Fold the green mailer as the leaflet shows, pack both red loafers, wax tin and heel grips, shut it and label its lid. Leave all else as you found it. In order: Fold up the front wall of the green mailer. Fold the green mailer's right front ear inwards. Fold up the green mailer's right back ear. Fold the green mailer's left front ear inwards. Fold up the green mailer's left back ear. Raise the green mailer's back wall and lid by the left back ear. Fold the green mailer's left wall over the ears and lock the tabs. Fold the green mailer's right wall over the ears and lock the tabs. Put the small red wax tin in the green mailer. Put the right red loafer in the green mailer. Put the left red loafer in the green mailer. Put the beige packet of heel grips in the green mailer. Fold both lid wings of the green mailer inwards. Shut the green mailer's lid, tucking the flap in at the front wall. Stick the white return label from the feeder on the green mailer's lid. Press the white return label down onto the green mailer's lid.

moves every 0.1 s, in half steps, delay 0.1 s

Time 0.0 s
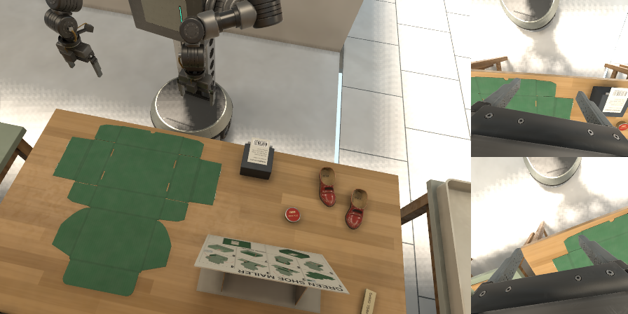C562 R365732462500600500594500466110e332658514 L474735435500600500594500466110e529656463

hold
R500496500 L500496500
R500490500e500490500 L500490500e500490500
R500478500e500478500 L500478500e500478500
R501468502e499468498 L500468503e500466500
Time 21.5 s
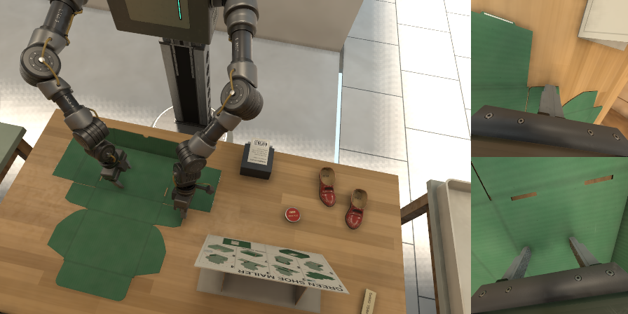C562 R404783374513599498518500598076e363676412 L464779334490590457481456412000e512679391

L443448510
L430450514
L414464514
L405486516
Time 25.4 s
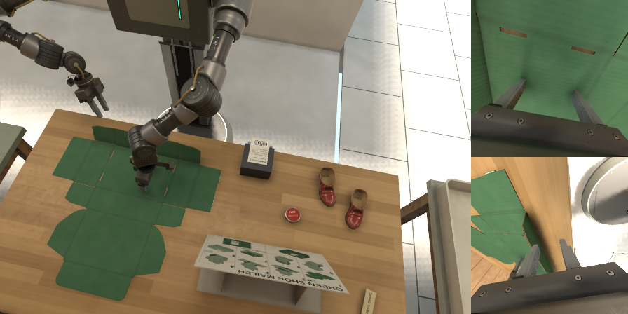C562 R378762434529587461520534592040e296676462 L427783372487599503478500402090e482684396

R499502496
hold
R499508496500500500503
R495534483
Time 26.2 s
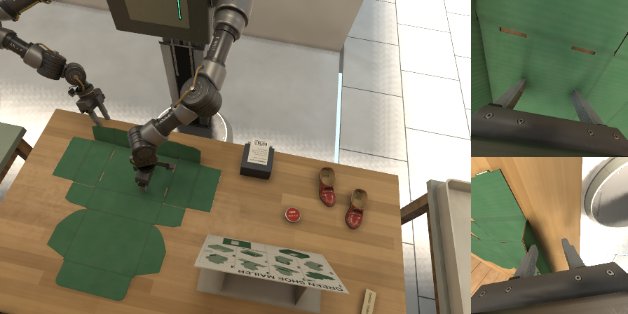C562 R376773428529587461520535592055e297681462 L427783372487599503478500402090e482684396

R507500459500500500510
R517490456e520484456
R528486457
R538486456
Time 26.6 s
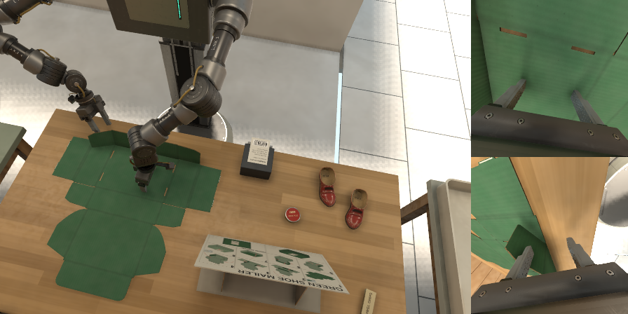C562 R379772419529587461520535592067e302680454 L427783372487599503478500402090e482684396

R544488456502500499496
R545490460
R546492465500500500485
R544498477
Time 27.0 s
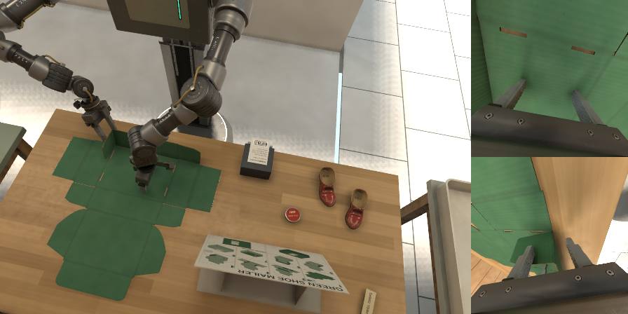C562 R388770411529587461521534592050e310679442 L427783372487599503478500402090e482684396

R543502489500500500482
R540504497e533506468
R535506501500500500480e529506472
R531506505e527510479
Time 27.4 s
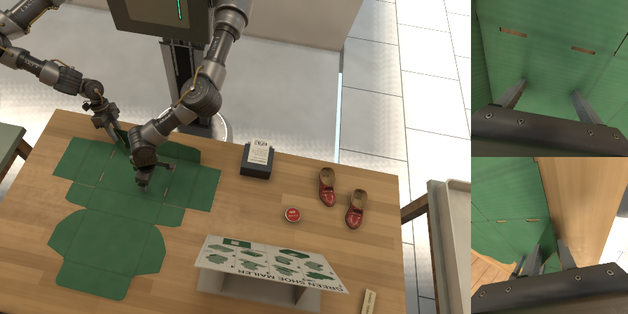C562 R397770411529587461521534592018e318680436 L427783372487599503478500402090e482684396

R527506503e522510483
R517506501e512506489
R507504499e502502496
Re497500500
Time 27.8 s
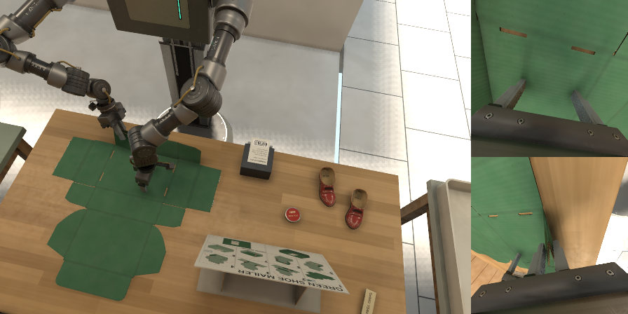C562 R401771412529587461521534592016e321682433 L427783372487599503478500402090e482684396

R499502498500500500492
hold
hold
hold
R499500498502498499507
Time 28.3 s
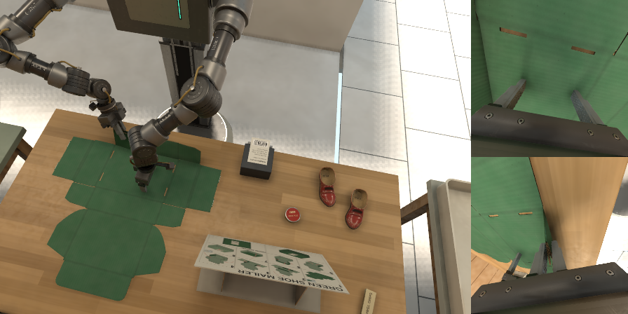C562 R401771411529587460521535591010e321682433 L427783372487599503478500402090e482684396

R495488494
R491470489503498500529
R489440491501498502500
R486426493500494506515e501422480
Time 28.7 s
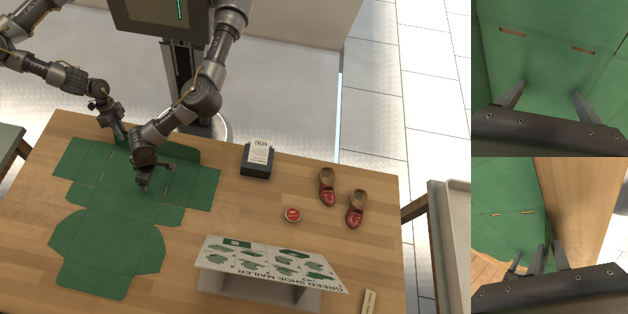C562 R399767410529587461520535592033e320676432 L427783372487599503479500402090e482684396

R479438473498486513500e507416478
R468458448496478522490e511428479
R462472432497472527500e512440484
R459478429495472528480e514450485
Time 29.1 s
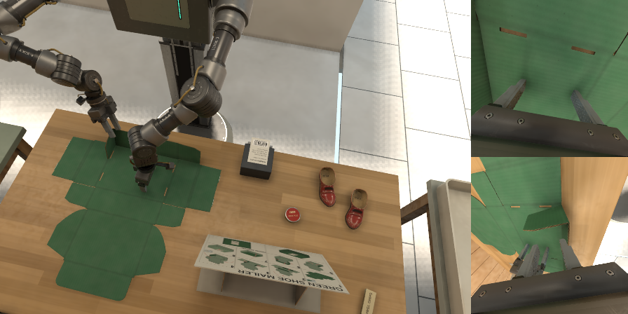C562 R394755404524589461505538592040e322661429 L427783372487599503479500402090e482684396

R459488435494472527500e512462489
R457498442494470527495
R454508450496468525500
R452514454496468525495
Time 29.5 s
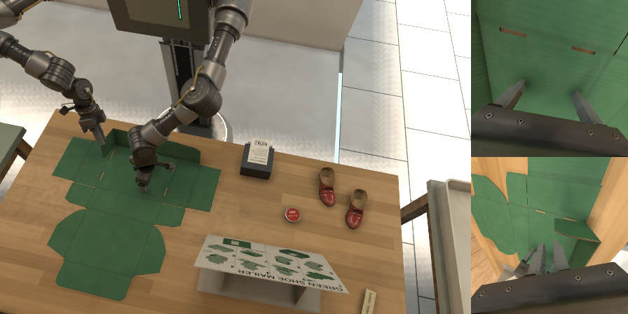C562 R387752393516591462482540590016e323656428 L427783372487599503479500402090e482684396

R452520457496468525500
R453520459494468524497
R453522459494468524500
R453522459496468522494e491518505
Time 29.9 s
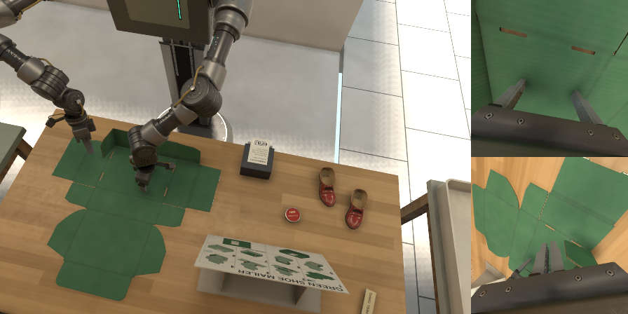C562 R377755385508592462454538581006e323656428 L427783372487599503479500402090e482684396

R452524460497468524500e493522504
R452528460497468524500
R453534459497468524500e500524500
R453538459499466523500e501530502
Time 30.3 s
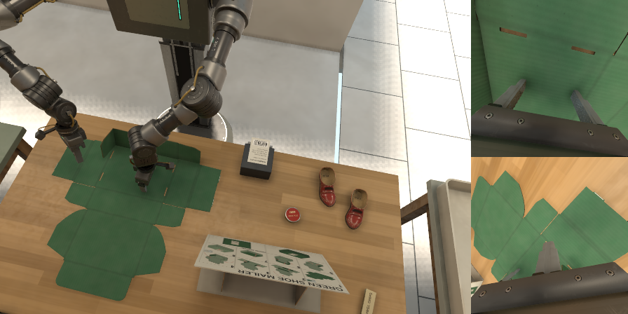C562 R366761376501592460429529564000e322660428 L427783372487599503479500402090e482684396

R453542459499466523500e504528499
R453544459500466524500e506530498
R453544459500466524500e509536498
R454546460500468524500e509534498
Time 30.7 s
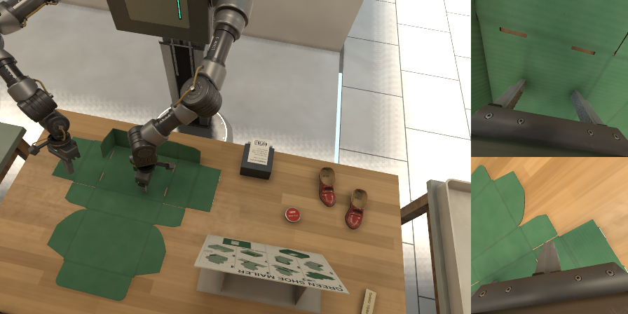C562 R356769368495591459412515544000e324667428 L427783372487599503479500402090e482684396

R455542457499468523500e511538498
R457540460500468521500e513532497
R470528475499480514500e507522499
R488512489500492506500
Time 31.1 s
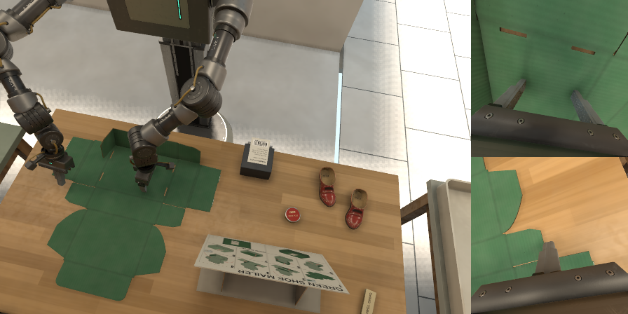C562 R347777360491590458403501523000e326674427 L427783372487599503479500402090e482684396

hold
hold
hold
hold
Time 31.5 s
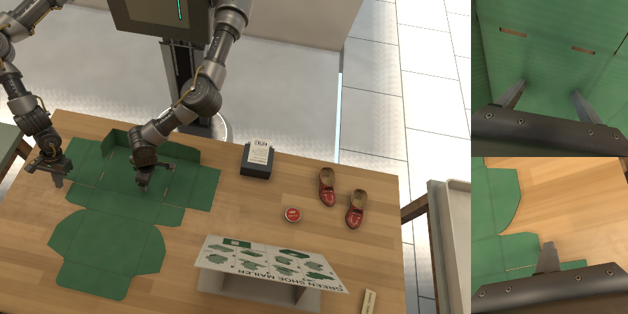C562 R347777360490590457402500522000e326674427 L427783372487599503479500402090e482684396

R500504497
R500506497
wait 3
R503514497
R507526496
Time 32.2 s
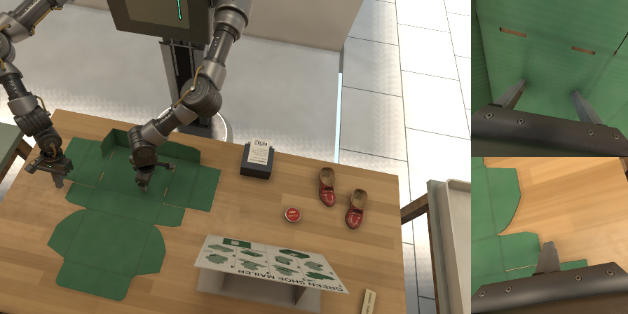C562 R347778360490590457402500522000e326674427 L427783372487599503479500402090e482684396

R507532496
R509530495
R513518494
R520508493
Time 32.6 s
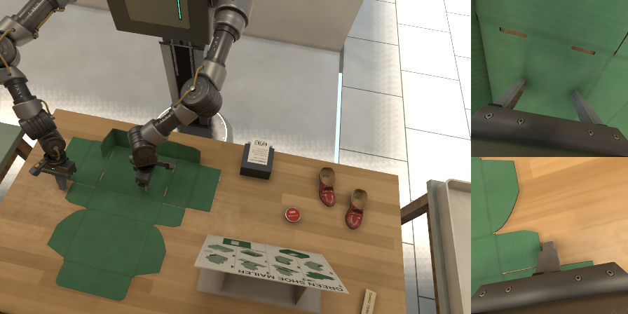C562 R349783359490590457402500522000e329678426 L427783372487599503479500402090e482684396

R499506496500500500510 L500502497
R500504497500500500505
hold
hold
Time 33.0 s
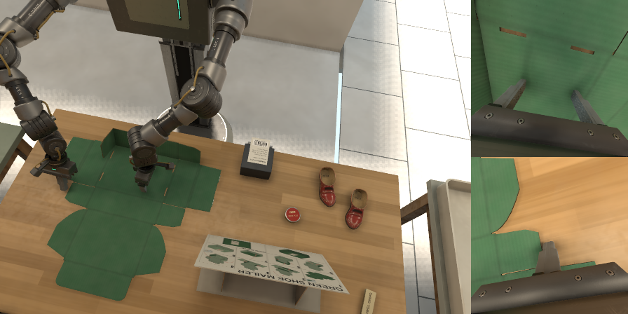C562 R349783359490590457402500522007e328678426 L427783372487599503478500402090e483684396

hold
hold
hold
R500504500 L500508500
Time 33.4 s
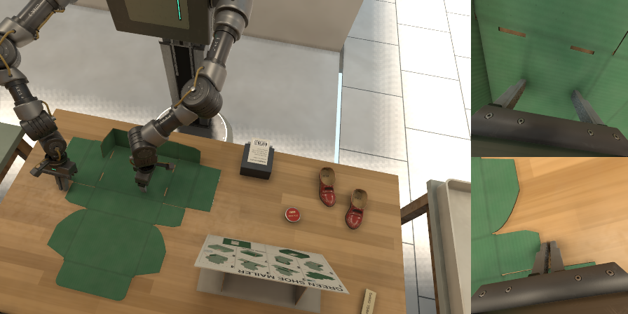C562 R349783359490590457402500522000e329678426 L427783372486599503478500402090e483684396

L500514500
R501504502 L500518500
R503506500 L500522500
R511506498 L500524500
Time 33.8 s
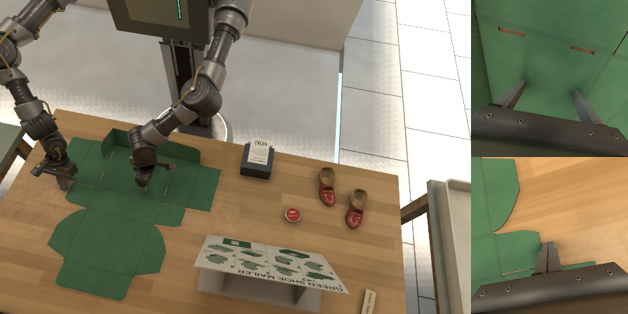C562 R349783360490590457402500522000e329678426 L427783372487599503478500402090e482684396

R519506494
R519506494
R513504494
R510494494
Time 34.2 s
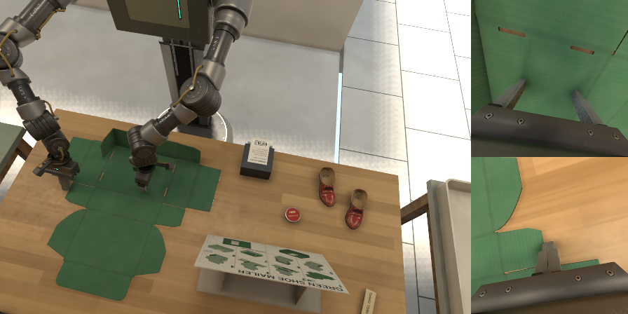C562 R351783360489590457403499522000e330679426 L427783372487599503478500402090e482684396

R510480494
R517460493
R528444489
R543434486
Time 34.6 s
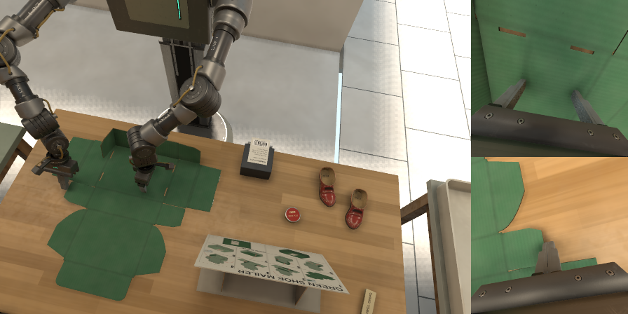C562 R352777359489590457403499522000e329673425 L427783372487599503478500402090e482684396

R551434485
R525466492
R487504498
R463536503
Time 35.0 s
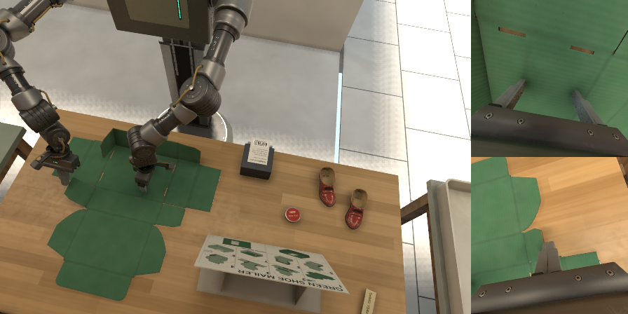C562 R358767358489590457402499522000e330668424 L427783372487599503478500402090e482684396

R460548503
R466562503e495534510
R474564501e504536505
R487546501
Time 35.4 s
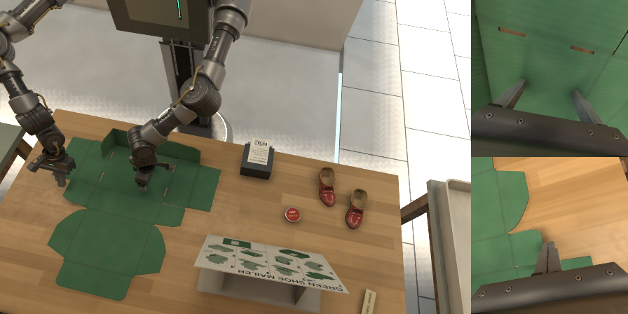C562 R350777360490590457402500522000e328675426 L427783372487599503478500402090e482684396

hold
hold
hold
hold
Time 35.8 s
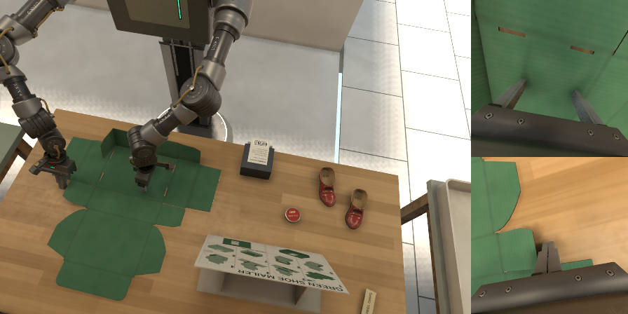C562 R349781360490590457402500522000e327677427 L427783372487599503478500402090e482684396

hold
hold
R498504494
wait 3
R516496494
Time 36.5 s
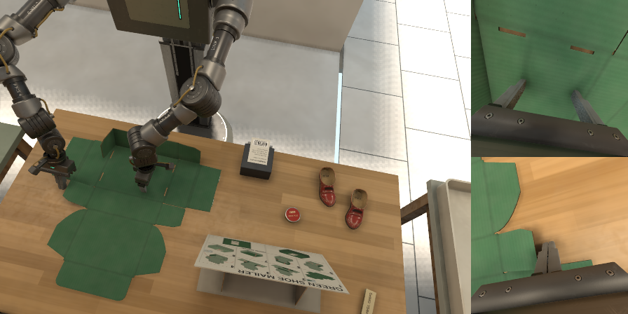C562 R348781360490590457402500522000e328677427 L427783372487599503478500402090e482684396

R533488489 L500522500
R543470486
R546458486
R566450482
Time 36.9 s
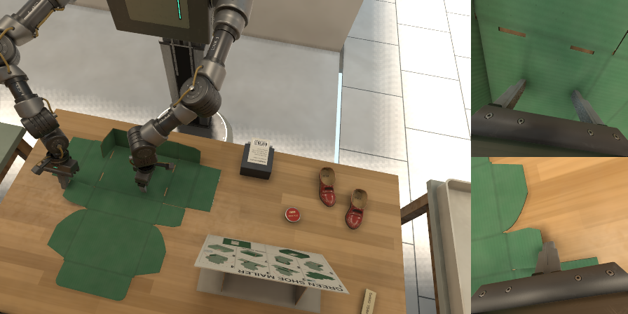C562 R353776359490590457403499522000e330673424 L427783372487599503479500402090e482684396

R584454477
R602472474 L500522500501500502500
R602496474
R591516476e579516468 L500522500
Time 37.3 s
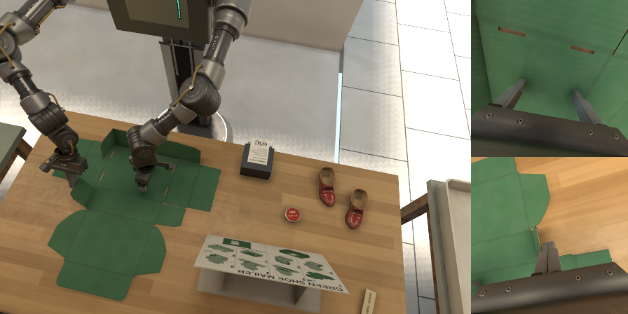C562 R370766355490590457402500522000e341670418 L427783371487599503479500402090e482684396

R579538478e583526473 L500522500
R566556482e571540483
R549556483
R530552489
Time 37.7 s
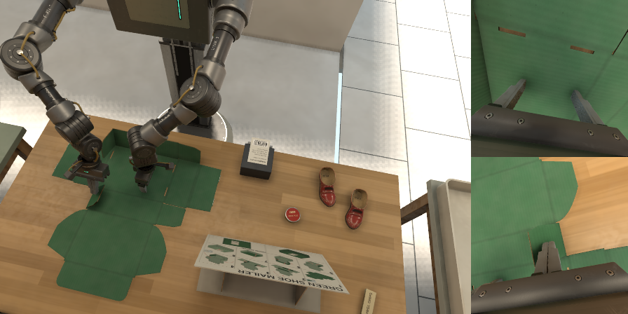C562 R385772352490590457402500522000e353674414 L427783371487599503479500402090e482684396

R519544494
R507528496 L502514499
L500502497500500500494
L501472492
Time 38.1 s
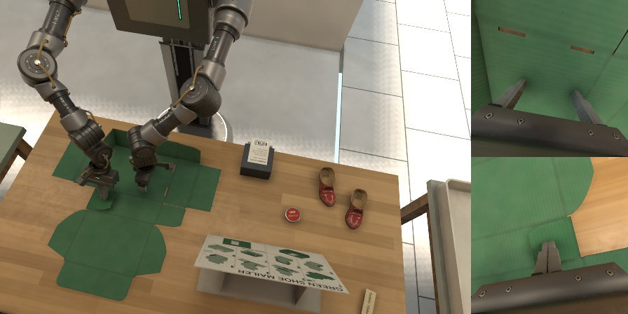C562 R389780351490590457402500522000e359681414 L427783371487599503479500402090e482684396

R497498497 L502440487500500503478
R486472505502502499500 L514424495498500504500
R478444514503510495506 L529432512495502507489
R491444535508528485500 L546448531491502511500
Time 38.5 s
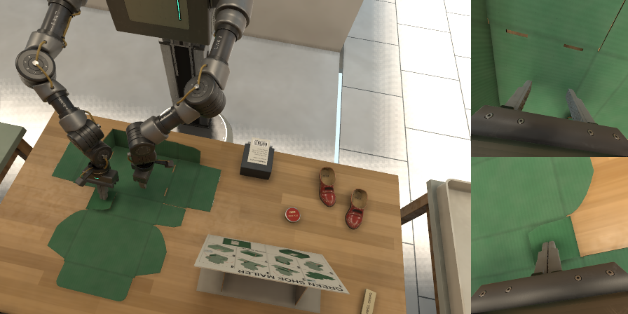C562 R388779351491590458403500522000e358679414 L428774370486599502479499402068e487678393

R515464553514548474509 L559464549488502513493e624482487
R530484559518562469500 L570474561485502516500e629488496
R532496552519568467521 L572478564486504518494
R530508543519572467500 L572480564486504518500
